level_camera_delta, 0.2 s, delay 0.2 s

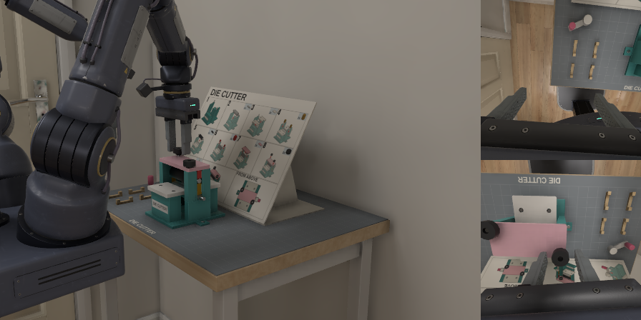R -144 272 1260, 2 100 0, -70 1 71, 44. L -352 252 1364, 0 100 -1, 61 -1 -79, 110. Base. Camera 422, 0 23 97, 100 -1 0

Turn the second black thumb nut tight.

R500500499500462501475 L500500500500500500500 B500500500
